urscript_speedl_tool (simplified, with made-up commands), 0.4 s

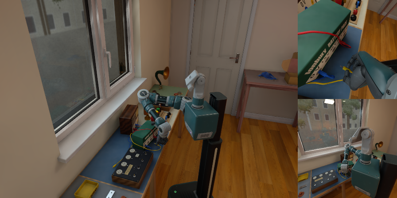R 55 1046 1278, -43 88 -18, 42 37 83, 0, tips 17 36 106, 19 55 108, 6 45 62, -10 43 56, -22 42 51. Base. Camera 1084, 0 45 90, 100 1 0

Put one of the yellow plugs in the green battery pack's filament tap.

speedl(in_tool([0.049, 0.006, 0.027, -0.03, -0.16, 0.12]), a=5)
rq_move(255)
set_thumb([0.000, 0.000, 0.000])
set_index([0.000, 0.000, 0.000])
set_middle([0.000, 0.000, 0.000])
set_ring([0.000, 0.000, 0.000])
set_little([0.000, 0.000, 0.000])
set_base([0.000, 0.000, 0.000])
